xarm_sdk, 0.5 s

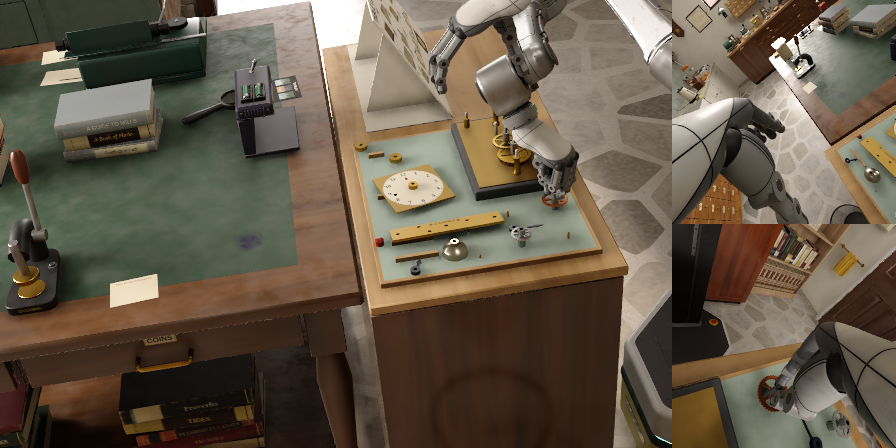R 472 50 55, 1 0 -100, -65 76 0, 1, tips 16 37 134, 17 61 135, 7 47 71, -11 44 63. L 633 238 434, 0 0 -100, -100 0 0, 104, tips 9 10 133, 25 -112 135, 6 -113 135, -11 -113 131. Base. Camera 861 1533 1172, 1 -80 -60, -99 8 -13
right.set_servo_cartesian([471.9, 49.9, 55.4, -179.8, 0.3, -139.2])
right.set_gripper_position(8)
right.move_thumb(16.3, 36.9, 134.3)
right.move_index(17.3, 60.8, 135.2)
right.move_middle(6.7, 47.5, 71.3)
right.move_ring(-11.0, 44.0, 62.7)
left.set_servo_cartesian([633.4, 238.2, 434.4, 179.8, -0.1, -90.1])
left.set_gripper_position(850)
left.move_thumb(8.8, 10.0, 133.1)
left.move_index(24.9, -112.5, 134.8)
left.move_middle(6.5, -112.6, 135.3)
left.move_ring(-11.3, -113.3, 131.3)
base.move(0.0, 0.0, 0.0)

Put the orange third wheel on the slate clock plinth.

right.set_servo_cartesian([473.6, 42.6, 77.2, -179.8, 0.2, -141.2])
right.set_gripper_position(0)
right.move_thumb(17.1, 45.2, 131.3)
right.move_index(18.7, 53.0, 132.5)
right.move_middle(6.7, 48.5, 67.7)
right.move_ring(-11.0, 45.2, 60.3)
left.set_servo_cartesian([633.3, 238.1, 434.5, 179.9, 0.0, -90.1])
